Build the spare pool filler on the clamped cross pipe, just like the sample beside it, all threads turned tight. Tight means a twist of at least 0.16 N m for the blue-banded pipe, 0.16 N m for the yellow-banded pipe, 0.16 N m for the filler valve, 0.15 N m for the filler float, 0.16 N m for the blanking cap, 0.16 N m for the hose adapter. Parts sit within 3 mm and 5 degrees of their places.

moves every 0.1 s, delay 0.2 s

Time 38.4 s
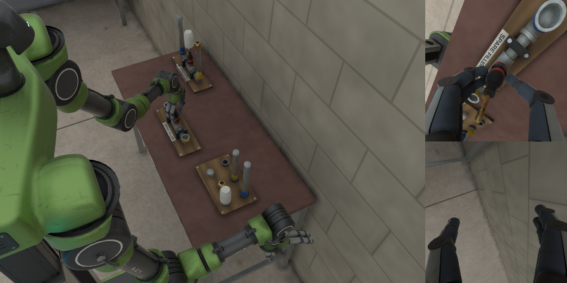C551 R559795376554583514579444524126t500425646i512574647m488574647e465745335 L452820550490598483551520583032t500525645i512476647m488476647e416734470

Lt500499500i500505500m500505500
Lt500501500i500505500m500505500
L499499498500502500500i500505500m500505500
L500499498500514500500t500494498i500503499m500503499
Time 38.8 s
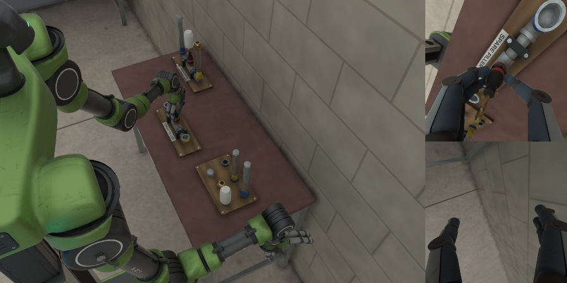C551 R559795376554583514579444524126t500425646i512574647m488574647e465745335 L452820550490598483552520583023t500522646i512482647m488482647e416734470

L500499498500529500500t500484494i500509496m500509496
L501500498500547500500t500475489i500516493m500515493
L500500497500561500500t500474488i500518492m500517492
L500499496500570499500m500517493
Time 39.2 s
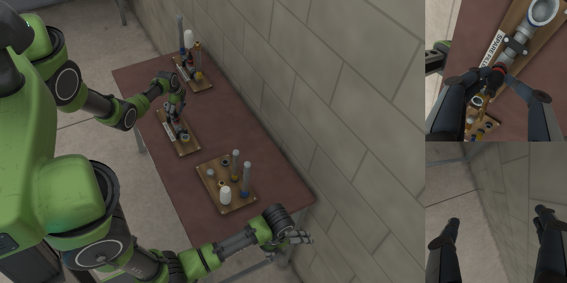C551 R559795376554583514580444524126t500425646i512574647m488574647e465745335 L452821550485598486570521568019t500520645i512484646m488484646e416734471

L500499496500574499500
L499499496500575499500
L499499496500576499500
L498499496499576499500
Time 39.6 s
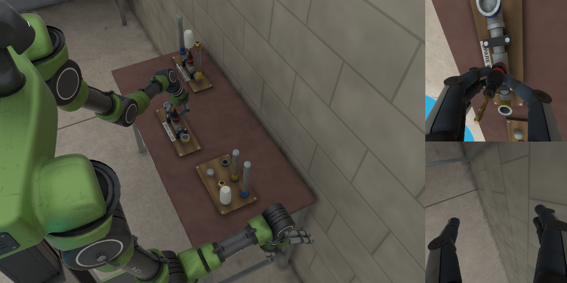C551 R559795376554583514580444524126t500425646i512574647m488574647e465745335 L453821550479598500598521499018t500520644i512484646m488485646e417731475

L498498497499575499500
L498498499499567499500t500477490i500520491m500514494
L500498501499556500500i500522491m500511496
L501498502500537500500i500524490m500508497
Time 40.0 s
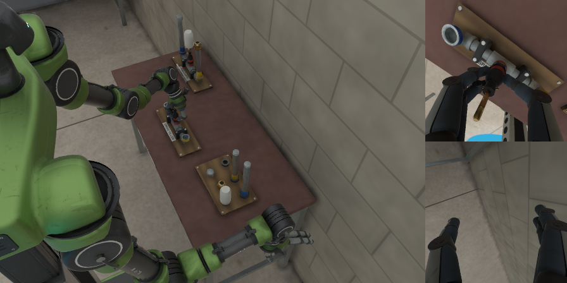C551 R558795375554583514579444524126t500425646i512574647m488574647e465745335 L452821549486598515567520428015t500518643i512481647m488490644e418727480

L503498502500521500500t500479491i500526489m500505498
L503497502m500503499
hold
hold
